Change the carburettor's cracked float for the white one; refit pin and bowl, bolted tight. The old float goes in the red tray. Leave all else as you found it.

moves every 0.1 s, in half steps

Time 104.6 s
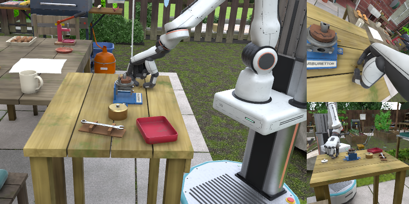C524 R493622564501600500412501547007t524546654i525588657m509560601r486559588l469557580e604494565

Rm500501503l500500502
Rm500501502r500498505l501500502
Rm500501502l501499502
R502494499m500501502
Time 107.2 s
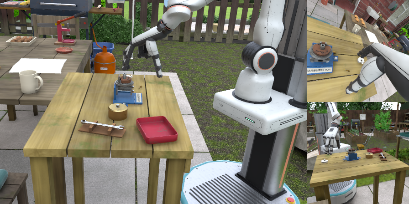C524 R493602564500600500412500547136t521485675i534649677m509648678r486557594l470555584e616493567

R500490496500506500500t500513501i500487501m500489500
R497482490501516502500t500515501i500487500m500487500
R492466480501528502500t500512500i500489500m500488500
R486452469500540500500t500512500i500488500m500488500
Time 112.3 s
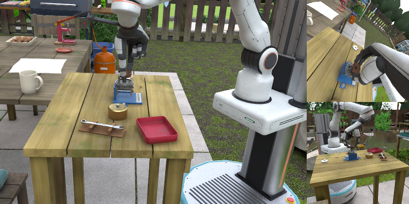C524 R478590528500600503508497600040t522537676i534599678m509598678r486560580l469559573e569510542

R531466439
R542486413t499501500r500501499
R546506402t499501500
R529510442t499502500i500495500m500498500r500501500
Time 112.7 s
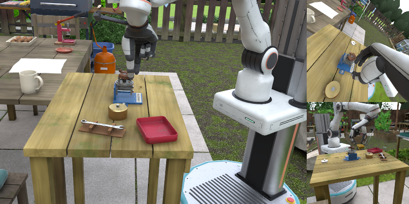C524 R485588512500600503508497600033t522540676i533594677m509594677r486561580l469559573e571511536

R510506481t499496501i501503501m500501501r500499503l501499503
R503500501t500501501i501498501m500497501r500496514l501496512
R501498502500500500500t500502501i500496501m500496501
Rt500504500i500495500m500495500
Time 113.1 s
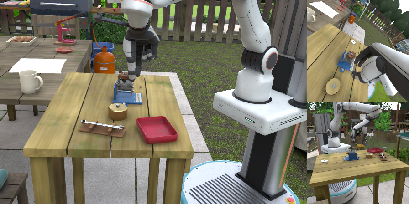C524 R486588510499600504508496600030t521540677i534593678m509591678r486557591l470555583e571511535

Rt500505500i500494500m500495500
Rt500505500i500494500m500495500
Ri500494500m500495500
Rt500504500i500494500m500495500
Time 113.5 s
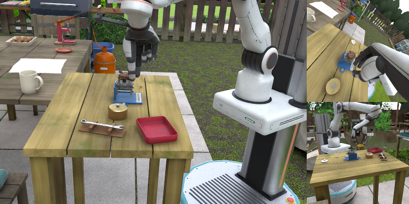C524 R486588510499600504508496600016t522546677i534584678m509584678r486557594l470555585e571511535

Rt500504500i500494500m500495500
Rt500504500i500494500m500495500
Rt500505500i500493500m500495500
Rt500505500i500493500m500494500
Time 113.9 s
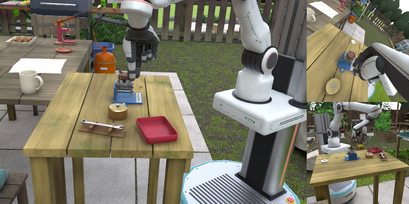C524 R486588510500600504508496600006t522551677i534578679m509579678r486557594l470555585e571511535

Rt499501500i500500499m500502500
R501492506500504500500t499494500i500514501m500510500
R498486513500510500500t500487500i500517500m500516500
R490482528498522501500t500483500i500520501m500517500
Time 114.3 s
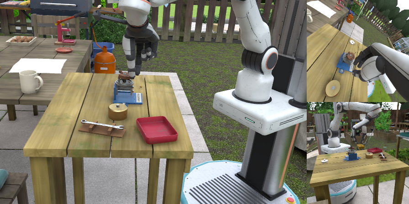C524 R486586511500600504513496599023t521544677i534589679m509589678r486557594l470555585e570512535

R479484547498536501500t500482500i500515499m500517500
R471490562499544498500t500482500i500518499m500518500
R467496571499548498500i500512499m500512500
R471512565499544498500
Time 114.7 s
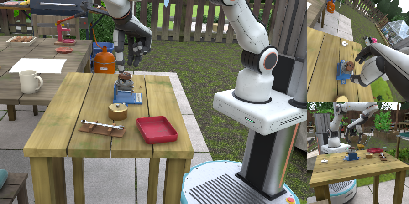C524 R479585525501600503546497589062t521525677i534608678m509608678r486557594l470555585e561517538

R481530546499534498500
R491540527500520500500
R498540510
R501528502
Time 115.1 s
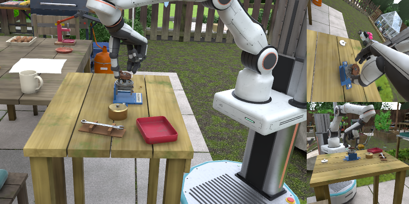C524 R477593529502600502556497583064t521524677i534609678m509609678r486557594l470555585e556521540

R503516501500500500500
R503508501
hold
hold
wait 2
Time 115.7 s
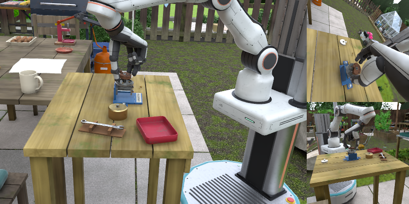C524 R477595529502600502556497583064t521524677i534609678m509609678r486557594l470555585e555521540

Rt500507500i500496500m500496500
Rt500508500i500495500m500495500
Rm500495500
Rt500505500i500495500m500495500
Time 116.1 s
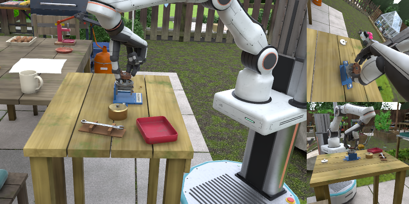C524 R477595529502600502556497583052t521531677i534604678m509604678r486557594l470555585e555521540

Rt500499500i500496500m500495500
Ri500495500m500495500
Ri500496500m500495500
Ri500496500m500499500
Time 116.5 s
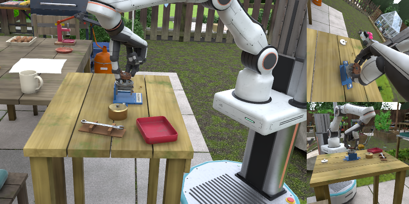C524 R477595529502600502556497583048t521529677i534598678m509599678r486557594l470555585e555521540

Ri500496500
Ri500496500
Rt500503499i499500500m500498499
Rt500507499i499499499m500496499r500501498l500500498
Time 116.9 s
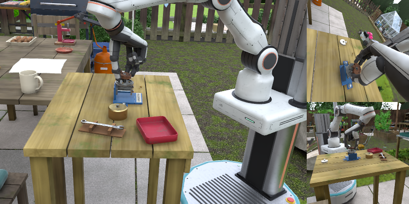C524 R477595529502600502556497583047t521529677i534596678m509599678r486557594l470555585e555521540

Rt501509499i499497499m500495499r500500496l501501496
Rr500500496
Rt500507499r500500496l501501496
Rr500500496l501501496
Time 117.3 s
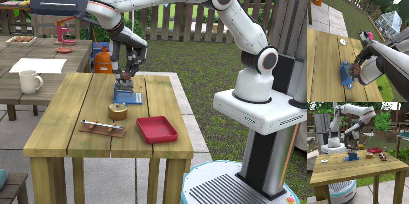C524 R477595529502600502556497583045t522531677i533597678m509598678r486557588l470557580e555521540

Rr500501496
Rr500501496l500501497
Rr500501496l500501497
hold
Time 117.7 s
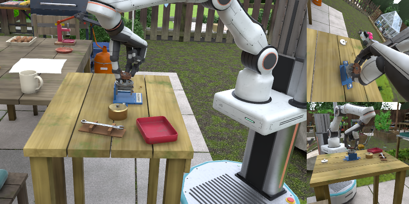C524 R477595529502600502556497583045t522531677i533597678m509598678r486558584l470558576e555521540

Rr500501496l500501497
R501496502
R501492502
R503486501r499502499l500501499
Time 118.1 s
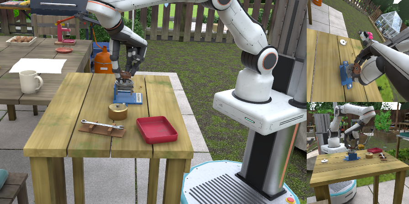C524 R477594529502600502556497583045t521531677i533597678m509598678r486558580l469559573e555521540

R503476501
R504466498
R510462484500498500500
R519466463500496500500
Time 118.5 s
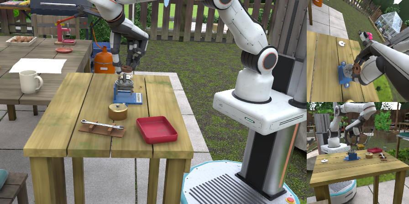C524 R479587527502600502555497583045t521531677i533597678m509598678r486560580l469560572e556521540

R534482435501492502500
R542502417501490502500
R547518408500488500500
R544528412499488498500
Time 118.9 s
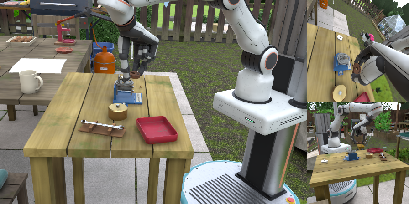C524 R487588509501600503549497587045t521531677i533596678m509598678r486560580l469560572e561520533

R546536411499488498500
R543536414500488500500
R543538414498488501500
R542538415498488501500
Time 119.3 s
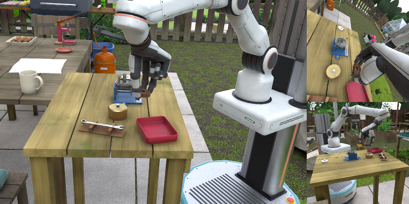C524 R497597489500600503540497592045t521531677i533596678m509598678r486560580l469560572e564523524

R541536418497488499500
R541536418497488499500
R538534422498488501500
R533528433498490501500
